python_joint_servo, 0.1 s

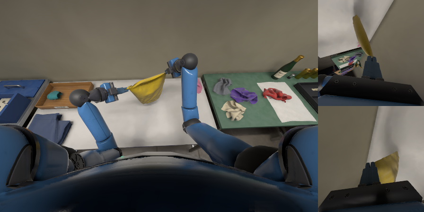R joints -11 29 113 14 -102 -103, 632 -56 380, 57 35 -74, -63 -39 -67, 2. L joints 23 6 139 53 -103 -77, 483 196 376, 62 -58 -53, 76 27 59, 2. Torso joints 752. Base. Head 0 60. Camera 97 0 861, 50 0 -87, 0 -100 0
right.servo_j([-0.188, 0.511, 1.974, 0.246, -1.780, -1.799])
right.gripper.move(0.002)
left.servo_j([0.395, 0.097, 2.421, 0.921, -1.802, -1.348])
left.gripper.move(0.002)
torso.move(0.752)
base.move(0.000, 0.000, 0.000)
head.move(0.001, 1.048)

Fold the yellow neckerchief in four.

right.servo_j([-0.189, 0.510, 1.975, 0.245, -1.779, -1.800])
right.gripper.move(0.003)
left.servo_j([0.390, 0.094, 2.424, 0.915, -1.796, -1.190])
left.gripper.move(0.000)
